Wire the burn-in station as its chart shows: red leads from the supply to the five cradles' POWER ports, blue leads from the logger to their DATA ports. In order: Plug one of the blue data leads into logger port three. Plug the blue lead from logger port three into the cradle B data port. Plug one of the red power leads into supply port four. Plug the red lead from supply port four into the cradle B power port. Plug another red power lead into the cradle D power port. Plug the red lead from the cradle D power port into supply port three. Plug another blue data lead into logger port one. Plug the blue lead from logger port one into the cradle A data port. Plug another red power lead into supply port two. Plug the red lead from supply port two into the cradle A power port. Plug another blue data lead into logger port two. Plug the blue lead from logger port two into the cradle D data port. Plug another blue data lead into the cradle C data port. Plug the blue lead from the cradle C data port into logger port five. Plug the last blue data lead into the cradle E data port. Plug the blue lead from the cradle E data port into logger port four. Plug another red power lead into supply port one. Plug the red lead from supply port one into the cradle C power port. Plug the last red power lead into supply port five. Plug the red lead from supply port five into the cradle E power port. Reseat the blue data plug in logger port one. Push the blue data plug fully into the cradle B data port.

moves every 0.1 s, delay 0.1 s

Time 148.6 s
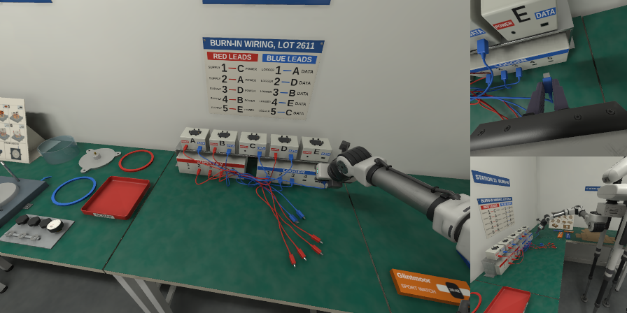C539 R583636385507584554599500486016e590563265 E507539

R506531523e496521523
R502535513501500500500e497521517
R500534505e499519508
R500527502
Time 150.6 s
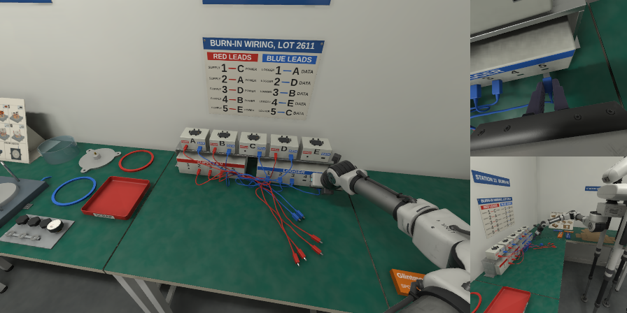C539 R586656394508584554599500484016e588576277 E507539

R501501511
R502501511
R503502513
hold
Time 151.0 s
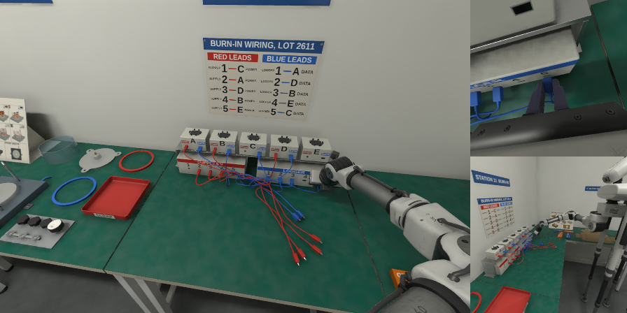C539 R586656398509585552599500484016e587578282 E507539

R502503509
hold
hold
R501502503
R501501499
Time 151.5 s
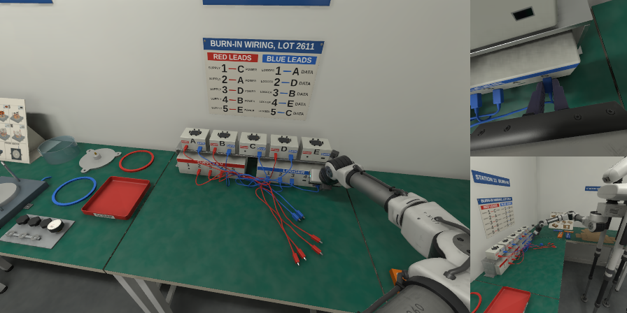C539 R587656399509585552599500484016e586578283 E507539

R501501498
hold
hold
R500501498499501500510
R500501498499501500509e499495502
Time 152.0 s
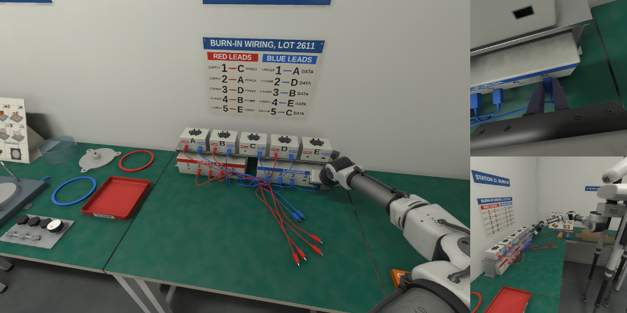C539 R587656398509584553599500484016e587578281 E507539

hold
hold
hold
hold
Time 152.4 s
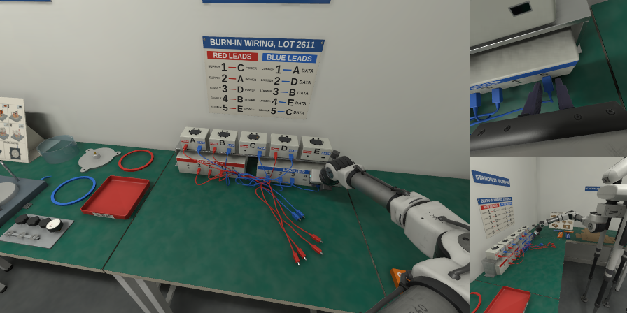C539 R586655398509585552599500483025e587576281 E507539

R500494496
R499485488
R497474479
R495465472e508473469
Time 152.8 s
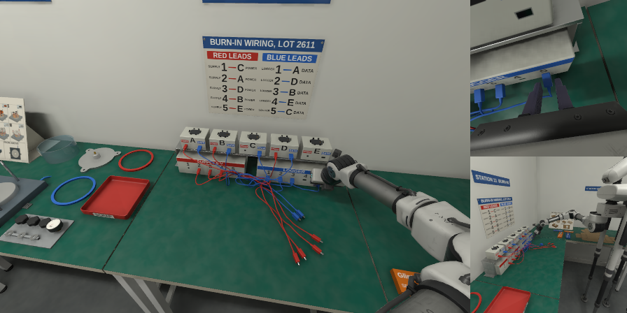C539 R586651394509585552599500483025e587574279 E507539

R493463468500508500500e507474468
R489468467500522500500e504480476
R486478472500533500500e499482492
R486488479500538500500e494485511
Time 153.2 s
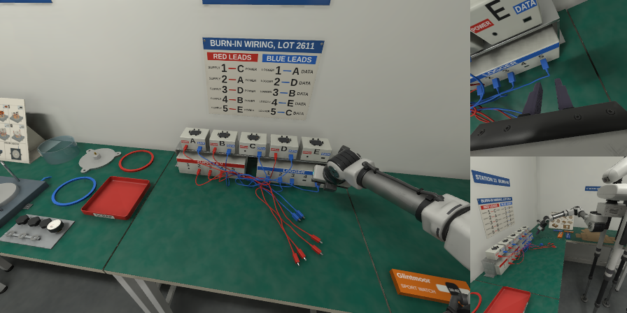C539 R582638381520584550593500463025e590565268 E507539

R486495486500540500500e490490526
R486501489500541500500e488496534
R487503491500541500500e486501538
R487504491499541500500e484505540
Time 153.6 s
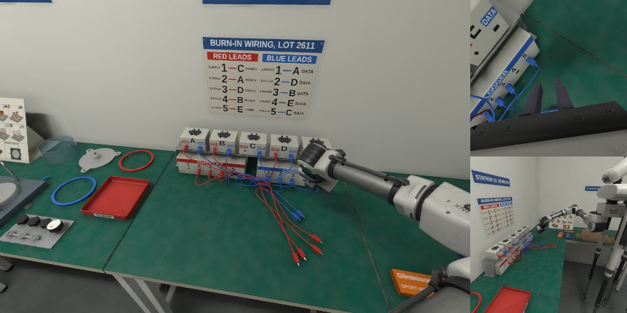C539 R577636375544584531558500418025e587560275 E507539

R487504492499541500500e482507540
R487504492500541500500e481506537
R487505491500541500500e480505534
R487506491500540500500e481508531
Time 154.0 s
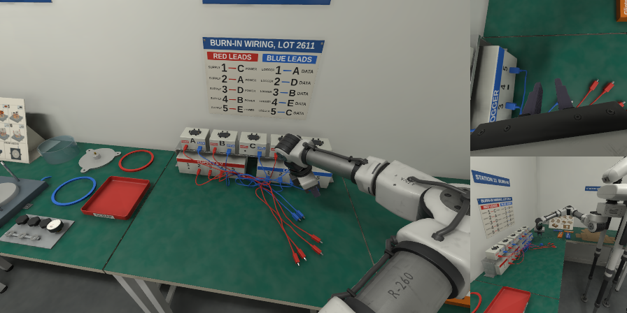C539 R572637371554584501502500400025e580563291 E507539

R486508492499540500500e483514527
R486511491499540500500e484515524
R486518491499539500500e483510522
R488528493500536500500e484511520
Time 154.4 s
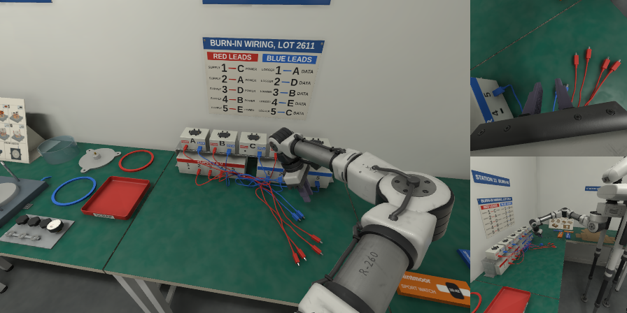C539 R566641368546584470446500416025e572568303 E507539

R491532495500526500500e489517515
R495530497500513500500
R499520499
R500509500
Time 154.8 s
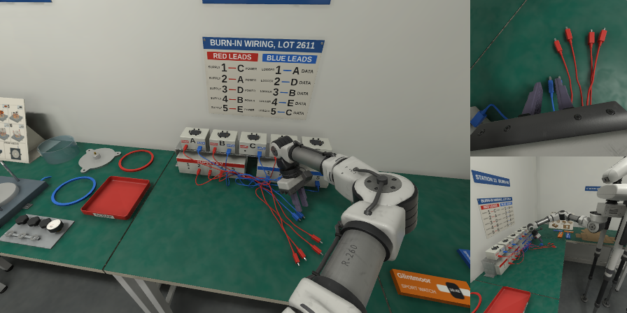C539 R562654366534584457423500437025e567574309 E507539

hold
hold
hold
R500500500500500500475
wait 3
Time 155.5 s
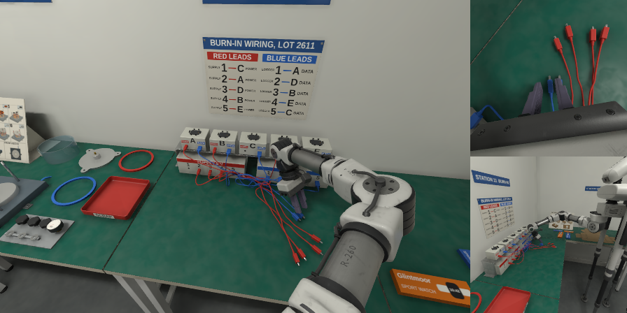C539 R563655366535584458423500436025e567575310 E507539

hold
hold
hold
hold
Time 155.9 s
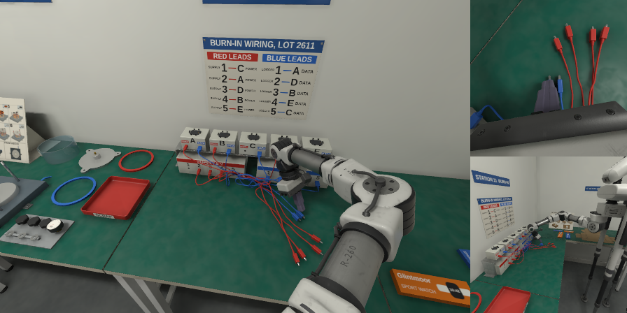C539 R563655366535584458423500436000e567575310 E507539

R500502499503500502500
R500504497507501506500
R500506496509501507500
R499508497508500506500
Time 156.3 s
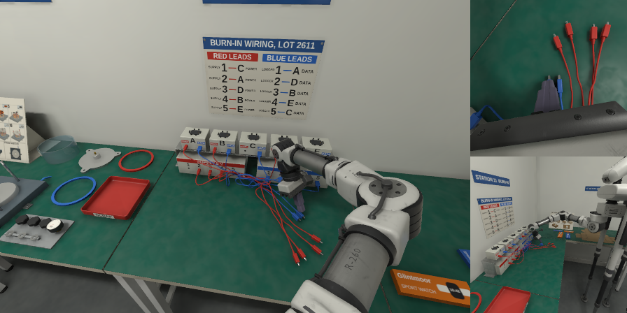C539 R563655365531587461423500437000e570575307 E507539

R500508499505500504500
R504505502
R506501504
R508501504
